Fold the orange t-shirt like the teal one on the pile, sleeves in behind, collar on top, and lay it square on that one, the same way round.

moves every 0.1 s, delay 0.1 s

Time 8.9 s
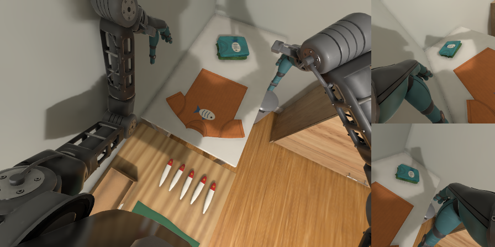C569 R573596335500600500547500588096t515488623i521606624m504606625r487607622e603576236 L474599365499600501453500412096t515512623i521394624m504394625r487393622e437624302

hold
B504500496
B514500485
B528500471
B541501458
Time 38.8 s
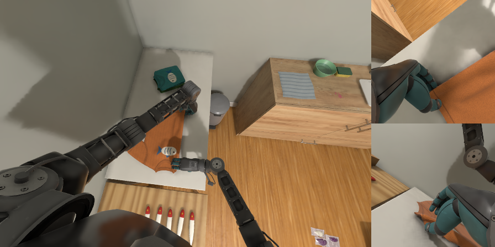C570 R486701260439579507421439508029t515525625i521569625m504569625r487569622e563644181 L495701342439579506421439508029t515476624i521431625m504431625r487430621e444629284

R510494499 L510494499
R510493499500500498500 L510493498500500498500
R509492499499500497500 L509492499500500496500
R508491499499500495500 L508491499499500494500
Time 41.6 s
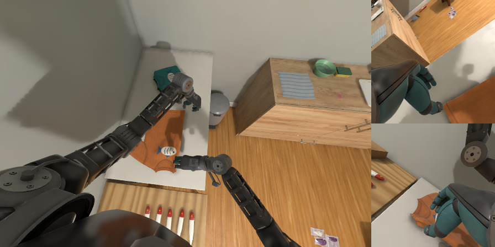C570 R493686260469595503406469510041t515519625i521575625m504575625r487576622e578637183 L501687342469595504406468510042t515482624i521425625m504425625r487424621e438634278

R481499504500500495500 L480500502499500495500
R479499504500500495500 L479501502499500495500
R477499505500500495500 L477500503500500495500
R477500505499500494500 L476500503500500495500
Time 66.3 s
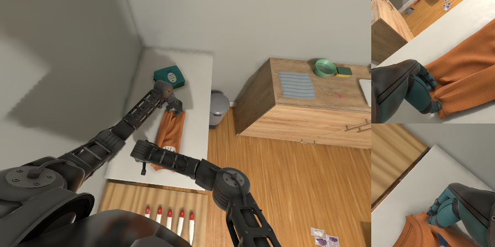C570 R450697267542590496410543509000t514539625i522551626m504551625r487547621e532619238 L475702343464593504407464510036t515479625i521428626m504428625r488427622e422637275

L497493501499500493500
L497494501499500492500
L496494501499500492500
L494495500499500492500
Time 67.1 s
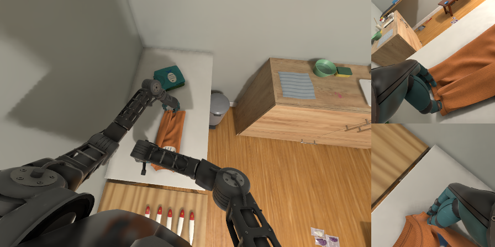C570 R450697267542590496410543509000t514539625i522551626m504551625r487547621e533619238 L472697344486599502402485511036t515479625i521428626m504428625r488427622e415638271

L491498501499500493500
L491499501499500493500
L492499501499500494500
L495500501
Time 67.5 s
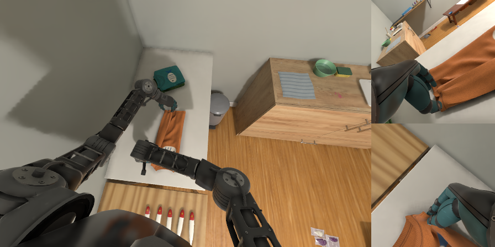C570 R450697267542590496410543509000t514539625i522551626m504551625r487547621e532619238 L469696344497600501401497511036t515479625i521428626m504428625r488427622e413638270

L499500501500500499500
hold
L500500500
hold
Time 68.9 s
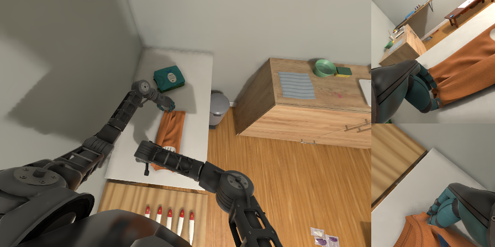C570 R450698267535594496407535510000t514539625i522551626m504551625r487547621e536622236 L466697344500600500401500511026t516472623i521433625m504429625r488431622e411638269

R500503499501500510500e513518482 L495503498t500498500i500502500m500501500
R501503499501500510500e512515483 L496504498t500492499i500505499m500503500
R500503500501500509500 L496504499t500503501i500498501m500499501
R500502500501500507500e507510487 L496503499m500501501
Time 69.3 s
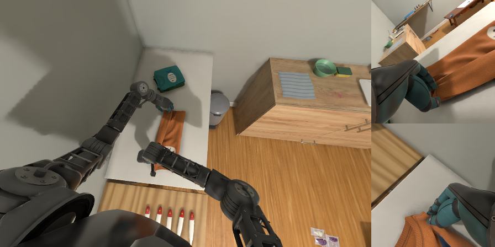C570 R450699267521598498403521511000t514539625i522551626m504551625r487547621e541629229 L464699343500600500401500511018t516467623i521436624m504432625r488431622e410638268

R500501500501500506500 L496502498
R500501499 Lm500501500
L500501500
hold
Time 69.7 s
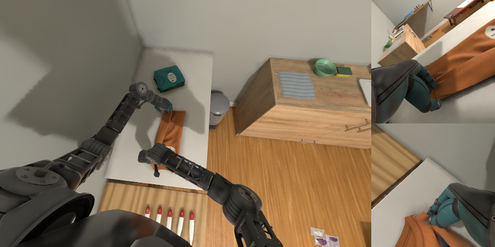C570 R449700267514599499402514511000t514539625i522551626m504551625r487547621e544631225 L463699342500600500401500511028t515475624i521432626m504432626r488431622e409638267

L500500500
hold
hold
hold
Le507502498
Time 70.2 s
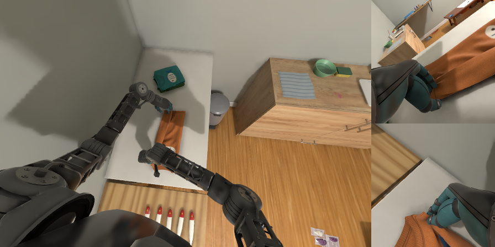C570 R449700267514599499402514511000t514539625i522551626m504551625r487547621e544631225 L463700343500600500401500511028t515475624i521432626m504432625r488431622e410638267

Re499502496 Le514505495
L501500500e517506494
Le512505496
hold
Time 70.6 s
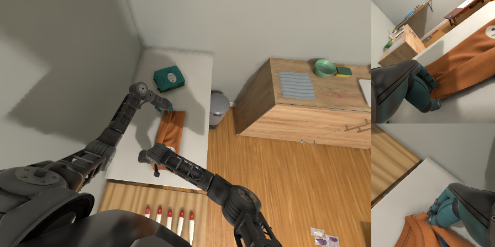C570 R449700267514599499402514511000t514539625i522551626m504551625r487547621e543632224 L463700343500600500401500511028t515475624i521432626m504432625r488431622e414640265

hold
hold
hold
hold
L500502500
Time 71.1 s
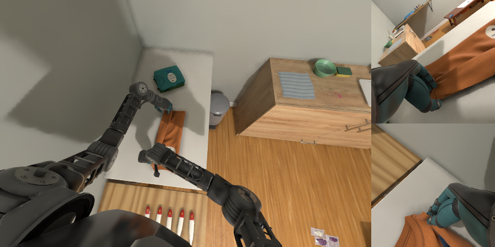C570 R449700267514599499402514511000t514539625i522551626m504551625r487547621e543632224 L463699343500600500401500511028t515475624i521432626m504432625r488431622e415641265

L500505500
L500507499
L500508499
L500508500
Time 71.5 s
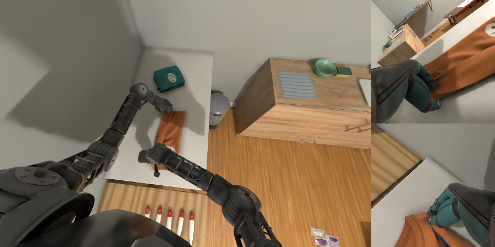C570 R449700267514599499402514511000t514539625i522551626m504551625r487547621e543632224 L463702343500600500401500511028t515475624i521432626m504432625r488431622e416641265

L501508500
L501507500
L500506500
Lm500499500
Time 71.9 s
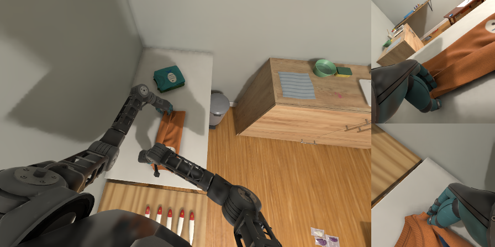C570 R449700267514599499402514511000t514539625i522551626m504551625r487547621e543632224 L463704343500600500401500511027t515475624i521432625m504433625r488431622e416641265

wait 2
Lm500498501
Lt500495500i500504500m500503501r500505500
Lm500504501
R500500500 Lt500495500i500505500m500504500r500505500
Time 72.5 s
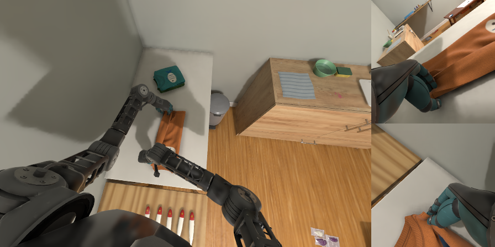C570 R449700267514599499402514511000t514539625i522551626m504551625r487547621e543632224 L463704343501600500401501511026t515474624i521433625m504433625r488432622e416641265

Lt500495500i500505500m500505500r500505500
Lt500496500i500504500m500505500r500505500
Lt500495500i500505500r500505500
Lt500495500i500505500m500504500r500505500
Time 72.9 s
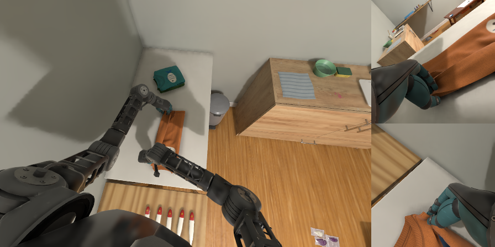C570 R449700267514599499402514511000t514539625i522551626m504551625r487547621e543632224 L464704343501600501401501511014t515468625i521439625m504439625r488439622e417641265

Lt500495500i500505500m500504500r500505500
L497505498t500495500i500505500m500504500r500505500
Lt500495500i500505500m500504501r500506500
Lt500494500i500505500m500504501r500506500
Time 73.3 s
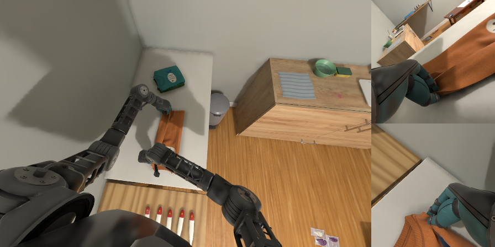C570 R449700267514599499402514511000t514539625i522551626m504551625r487547621e543632224 L464704343501600501401501511003t515463625i521444626m504444625r488446622e417641265

Lt500492499i500500499m500505500r500506500
Lt500491499m500506499
Lt500495498i499503499m500502499
Lt501484494i499511498m500504498
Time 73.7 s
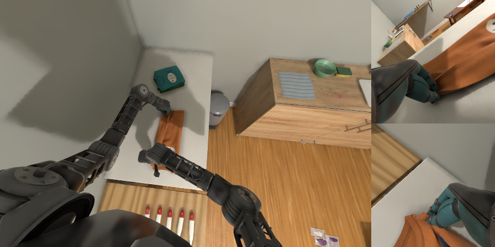C570 R449700267514599499402514511000t514539625i522551626m504551625r487547621e543632224 L463704343501600501401501511000t515461626i521444625m504447626r487452622e416641265

Lt503473487i498517494m500507495
L498505498t504465482i498521491m501510495
Li499521490m501510495
hold
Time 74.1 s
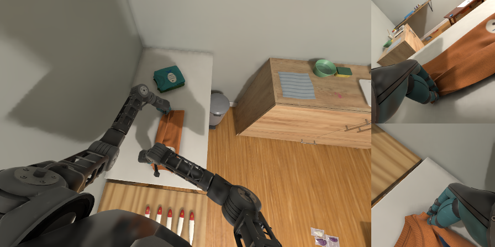C570 R449700267514599499402514511000t514539625i522551626m504551625r487547621e543632224 L463704343501600501401501511000t515459625i520446626m504448625r488453622e416641265

hold
L497505498
hold
L497505499
hold
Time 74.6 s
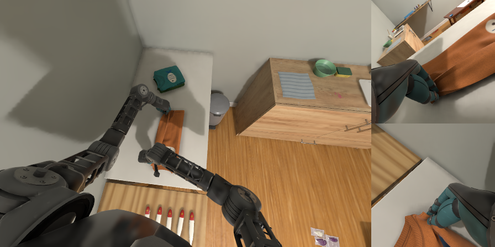C570 R449700267514599499402514511000t514539625i522551626m504551625r487547621e543632224 L463704343501600501401500511000t514459625i520446626m504448625r488453622e416641265

L497504499
hold
L497504499
L496504499
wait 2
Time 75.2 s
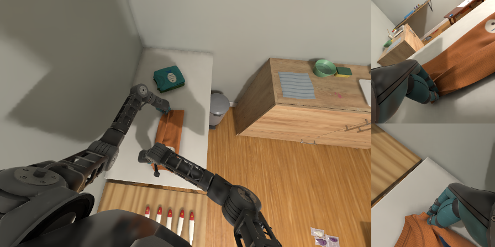C570 R449700267514599499402514511000t514539625i522551626m504551625r487547621e543632224 L462704343500600501401500511000t514459625i520446626m504448625r488453622e416640265

hold
L497501498500500502500
L496498498500500504500
L495495499500500505500
L495493501500500506500
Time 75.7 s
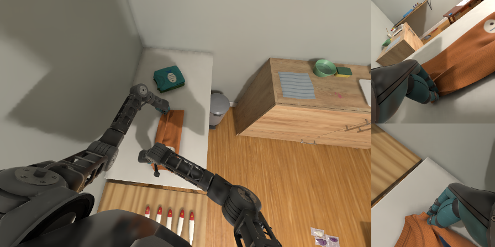C570 R449700267514599499402514511000t514539625i522551626m504551625r487547621e543632224 L462704343498600501401498511000t514459625i519446626m504448625r488453622e415640265

L494493502501500506500
L493494502501500507500
L492496501500500507500
L492497502501500507500
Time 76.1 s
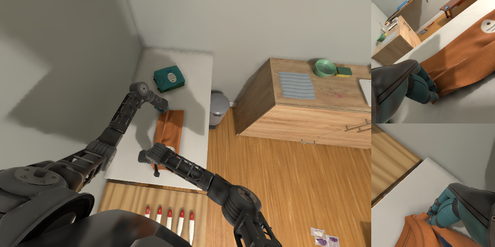C570 R449700267514599499402514511000t514539625i522551626m504551625r487547621e543632224 L459701343489599501401488511000t514459625i519446626m504448625r488453622e414640266

L491497503501500507500
L490498502501500507500
L490498502501500506500
L490499502500500506500
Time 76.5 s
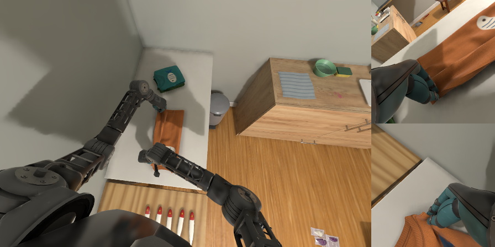C570 R449700267514599499402514511000t514539625i522551626m504551625r487547621e543632224 L454699344478598503403478511000t514459625i519446626m504448625r488453622e412639267

L490499502500500506500
L490499503501500506500
L491500502501500505500
L492500501500500504500
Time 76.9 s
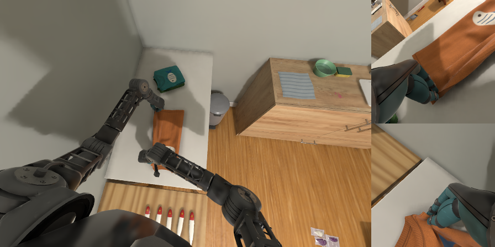C570 R449700267514599499402514511000t514539625i522551626m504551625r487547621e543632224 L450699345470595503405469510000t514459625i519446626m504448625r488453622e410638268

L495500501
L498500501500500501500
hold
hold
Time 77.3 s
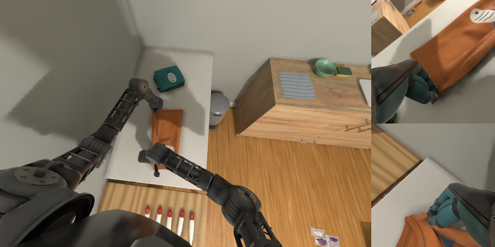C570 R449700267514599499402514511000t514539625i522551626m504551625r487547621e543632224 L447699346466594503407466510000t514459625i519446626m504448625r488453622e409638268

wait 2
L498502500501500501500
L497504501501500502500
L497506500500500502500
L498506501500500502500
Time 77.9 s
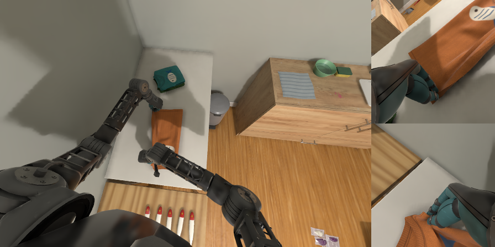C570 R449700267514599499402514511000t514539625i522551626m504551625r487547621e543632224 L447700346464593504407464510000t514459625i519446626m504448625r488453622e409638268

L499506500500500500500
L501506500
L503506499500500498500
L504505500500500498500
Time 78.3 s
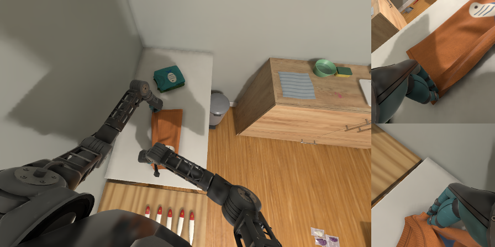C570 R449700267514599499402514511000t514539625i522551626m504551625r487547621e543632224 L446703346464593504407464510000t514459625i519446626m504448625r488453622e410638268

L503503500
hold
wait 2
Lt504472487i500516493m501505497r499497501
Lt502496497i501496500m500489501r498482502
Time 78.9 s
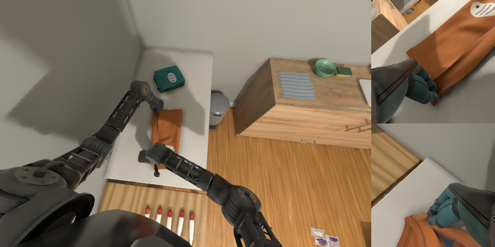C570 R449700267514599499402514511000t514539625i522551626m504551625r487547621e543632224 L447704346466594504407465510000t514459625i519446626m504448625r488453622e410638268

Lt501525501i502475501m500472501r499464502
Lt501536500i502470500m500468500r500468500
Lt500538499i501470499m500473499r501481498
Lt500519498i501471497m500476498r501492498
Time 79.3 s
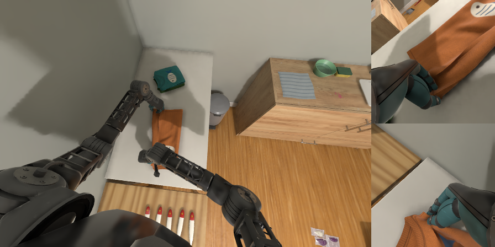C570 R449700267514599499402514511000t514539625i522551626m504551625r487547621e543632224 L447703346466594504407465510032t515477626i521432626m504428625r486423624e410638269

L501506496499500500500t500506499i500474497m500480499r501493498
Li500476497m500483499r501494499
Li500481498m500487501
Lt500499500i500484498m500491501
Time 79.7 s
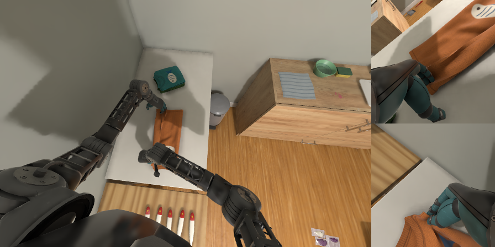C570 R449700267514599499402514511000t514539625i522551626m504551625r487547621e543632224 L448702347467594504406467510071t515496624i521411623m504409623r487412622e410638268

Li501487499m500494502
L500509495i501490499m500495502
L500509495499500501500i501492500m499497502
L499508495499500500500i501495500m499497502
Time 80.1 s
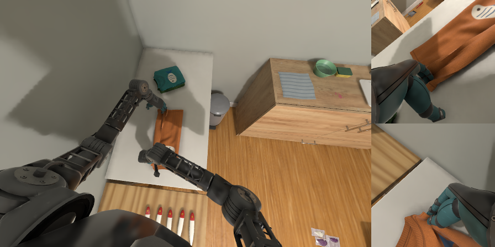C570 R449700267514599499402514511000t514539625i522551626m504551625r487547621e543632224 L448701347468595504406468510075t515495624i521404623m505406624r488411622e410638268

L499506495499500498500i500496501m499498502
L499505496499500497500i501498501m500499502
L499503497499500496500i501500501m500500502
L498502498499500495500i501502500m500500501
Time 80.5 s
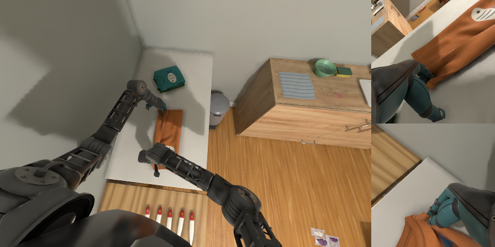C570 R449700267514599499402514511000t514539625i522551626m504551625r487547621e543632224 L448701346474596504404474510075t515495624i521403625m504407626r488411622e409638268

L498500498499500494500i500504501m500501501
L498498499499500494500i499507500m500501500
L499497501499500494500i499506500m500503499
L500497501499500495500m500503499
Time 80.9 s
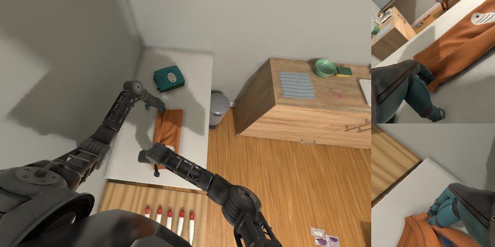C570 R449700267514599499402514511000t514539625i522551626m504551625r487547621e543632224 L447701346482598503402481510073t515495624i522406625m504408627r488411622e408638267

L501497501499500495500
L502498500499500495500i500501500
L502498500499500496500
L502498500500500496500
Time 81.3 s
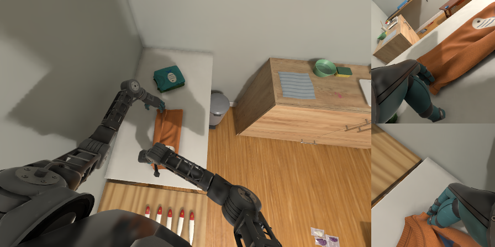C570 R449700267514599499402514511000t514539625i522551626m504551625r487547621e543632224 L448700346491600501401490511069t515495624i521411625m504411626r488411622e408638267

L503498500500500496500
L503498499499500496500
L503498499499500496500
L502499500500500497500
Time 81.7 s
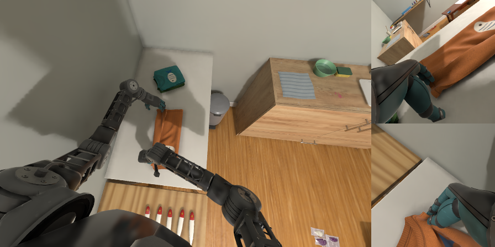C570 R449700267514599499402514511000t514539625i522551626m504551625r487547621e543632224 L449699346496600500401496511069t515495624i521411625m504411626r488411622e409638267

L501500500500500498500
hold
hold
hold
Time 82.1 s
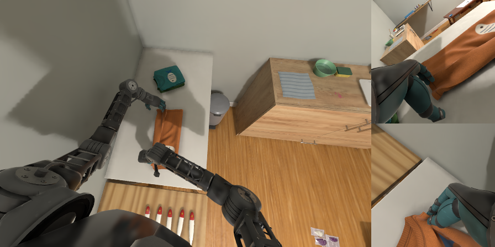C570 R449700267514599499402514511000t514539625i522551626m504551625r487547621e543632224 L450699346500600500401500511069t515495624i521411625m504411626r488411622e409638267

L503498499500500498500
L507496499500500497500
L509496499499500497500
L510496499499500496500e508502499
L510496498500500495500
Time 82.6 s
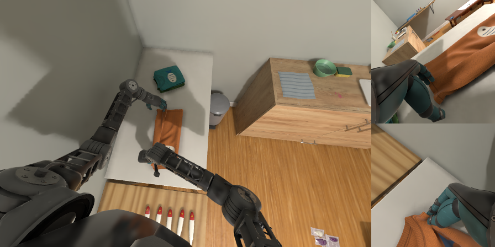C570 R449700267514599499402514511000t514539625i522551626m504551625r487547621e543632224 L453698345503600500401503511069t515495624i521411625m504411626r488411622e410639267

L511498498500500495500
L511499498499500495500
L512499499499500495500
L512502498499500494500
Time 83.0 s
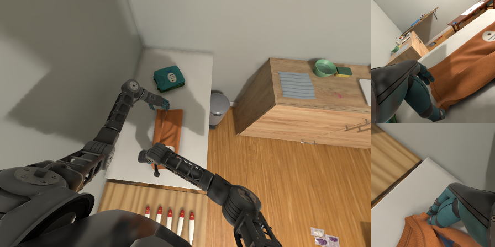C570 R449700267514599499402514511000t514539625i522551626m504551625r487547621e543632224 L458696345511599499401511511069t515495624i521411625m504411626r488411622e413640266

L512504497499500493500
L509506498500500494500
L506507499500500495500
L504509499
